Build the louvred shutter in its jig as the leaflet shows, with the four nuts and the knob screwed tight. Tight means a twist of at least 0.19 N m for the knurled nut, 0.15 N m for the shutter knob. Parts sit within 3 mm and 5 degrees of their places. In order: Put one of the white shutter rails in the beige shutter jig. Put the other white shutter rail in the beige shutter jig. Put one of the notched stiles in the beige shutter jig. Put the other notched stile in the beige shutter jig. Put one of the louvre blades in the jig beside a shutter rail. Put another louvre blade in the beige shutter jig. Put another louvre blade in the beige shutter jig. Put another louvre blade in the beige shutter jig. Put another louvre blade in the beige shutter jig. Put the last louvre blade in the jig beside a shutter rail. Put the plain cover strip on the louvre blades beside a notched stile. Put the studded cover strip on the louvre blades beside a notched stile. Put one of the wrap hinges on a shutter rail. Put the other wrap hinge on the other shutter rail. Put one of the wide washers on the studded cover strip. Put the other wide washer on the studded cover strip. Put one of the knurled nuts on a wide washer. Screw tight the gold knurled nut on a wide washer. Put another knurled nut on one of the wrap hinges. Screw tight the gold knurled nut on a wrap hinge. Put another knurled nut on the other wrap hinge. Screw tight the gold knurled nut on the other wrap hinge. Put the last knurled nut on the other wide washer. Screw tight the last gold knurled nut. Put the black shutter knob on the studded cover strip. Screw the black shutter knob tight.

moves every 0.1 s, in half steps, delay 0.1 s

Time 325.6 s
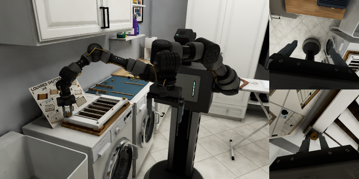C521 R389653523500600500582500558030e434555559 L530591405500600500412500547110e577534452

R504498502500372500500
R502498502500372500500
R500500504500374500500
R500500502500390500487
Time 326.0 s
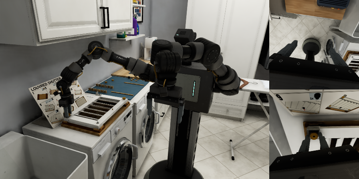C521 R390653523500600500506500600030e436550555 L530591405500600500412500547110e577534452

R500500500500472500500
R502498500500564500500
R500500498498616500500
R500500498498628500500
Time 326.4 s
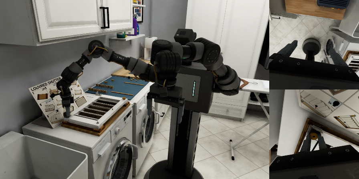C521 R390653523500600501482499598023e437549554 L530591405500600500412500547110e577534452

R500498498500628502493
R498498498500626500504
R498498498500628500500
R498498498500612500515
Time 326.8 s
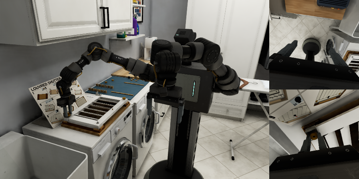C521 R390653523500600500565500576023e435554559 L530591405500600500412500547110e577534452

R500498498500528500507
R502502502500436500500
R502500500500384500500
R504498502500372500500
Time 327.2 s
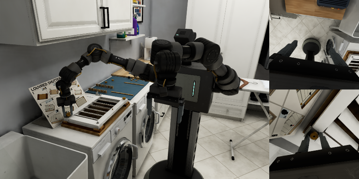C521 R389653522500600500582500557030e434555559 L530591405500600500412500547110e577534452

R502498502500372500500
R502500502498374500500
R502500502500372500500
R500498502500390500487
